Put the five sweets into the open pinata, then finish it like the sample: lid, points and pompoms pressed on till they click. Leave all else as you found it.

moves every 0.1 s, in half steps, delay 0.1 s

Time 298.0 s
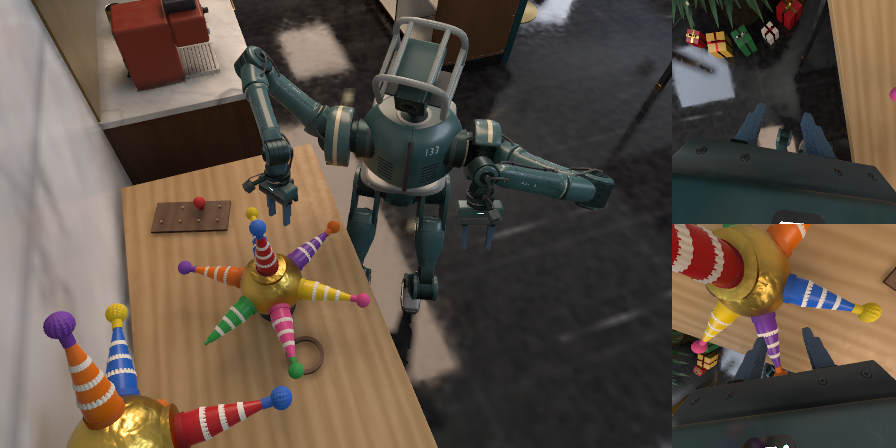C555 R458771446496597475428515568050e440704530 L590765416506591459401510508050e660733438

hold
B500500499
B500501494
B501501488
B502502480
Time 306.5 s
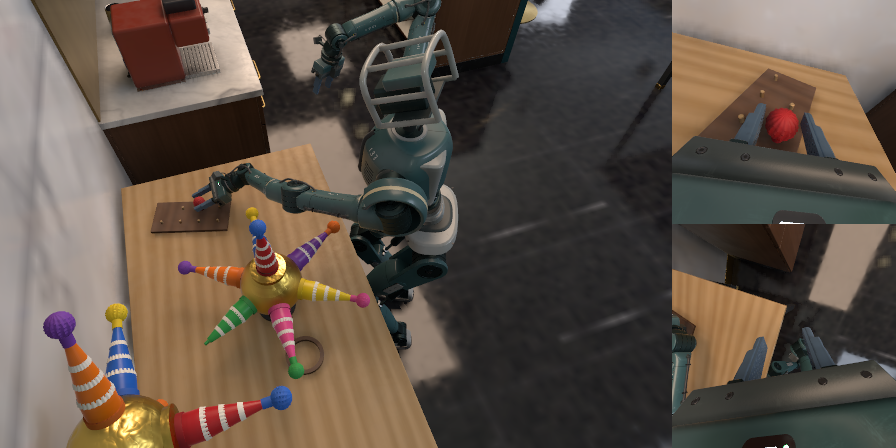C555 R485771588474597504567515573050e570704607 L372824504412537472470500595046e467774468

hold
hold
hold
hold
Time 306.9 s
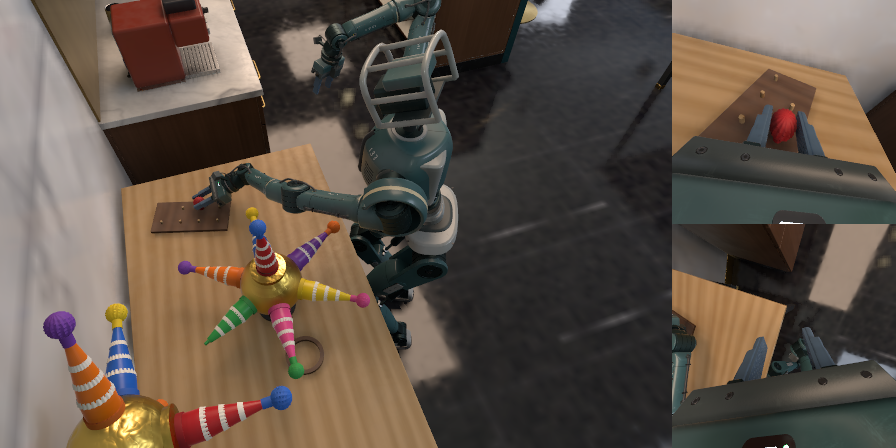C555 R485771588474597504567515573050e570704607 L372824503412537472469500595032e467774468

hold
hold
hold
hold
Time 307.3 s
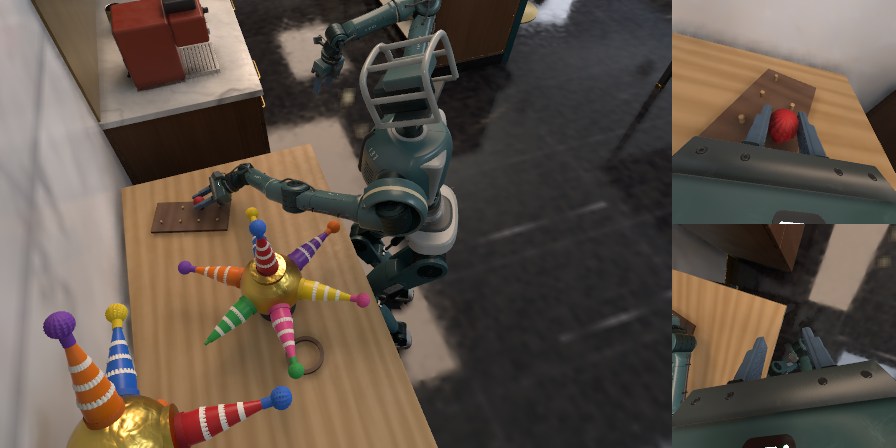C555 R485771588474597504567515573050e570704607 L372824504412537472470500595035e467774468

hold
L500492500500500500497
L500478500500500500507
L500454500500500500507
L500428500500500500507
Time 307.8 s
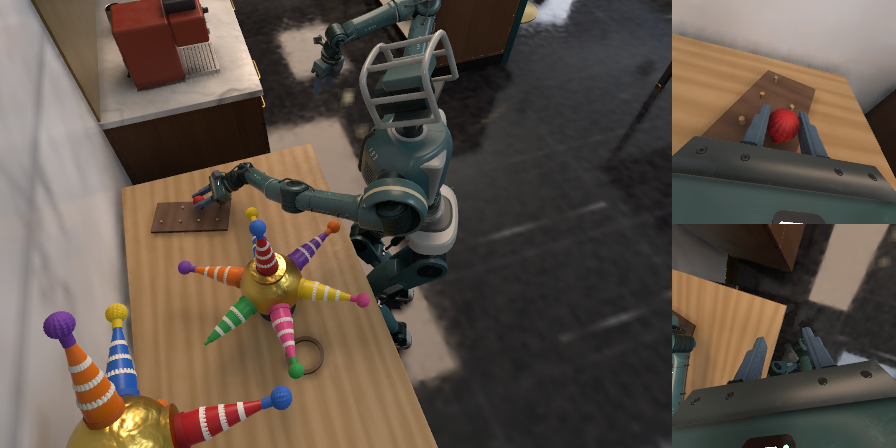C555 R485771588474597504567515573050e570704607 L372822504412537472470500595038e467772467

L499408498e477430466
L499400498e481428471
L499398498500500500507e487432473
L502398499e491438478
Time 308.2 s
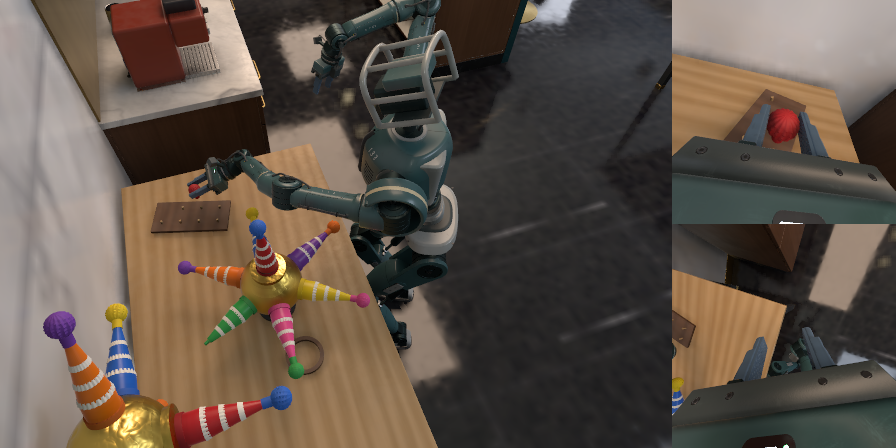C555 R485771588474597504567515573050e570704607 L372805504411537472470500595038e462760461

L507404497e495436478
L520418496499500498500e496442476
L526438494501498497500
L522460495
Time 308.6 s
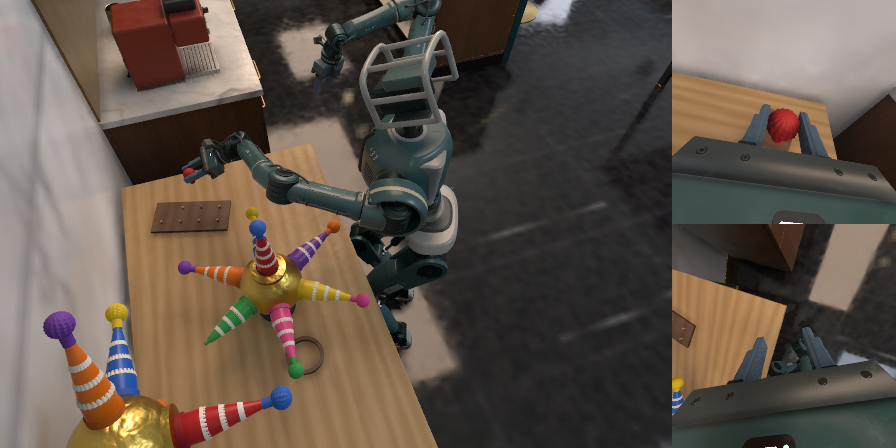C555 R485771588474597504567515573050e570705607 L374785503412538472470500595038e461747456

L514482497
L506494498
hold
hold
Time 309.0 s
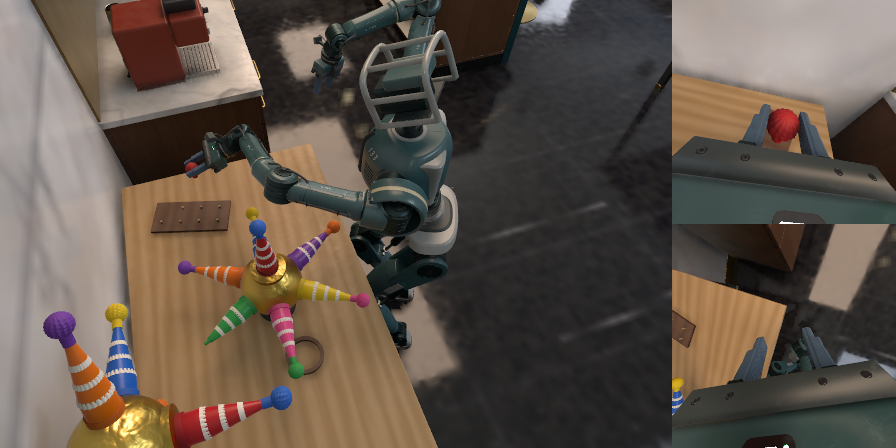C555 R485771588474597504567515573050e570704607 L378780503412538472469499595038e460743453

hold
B499501498
B495504493
B489510486
B483515478
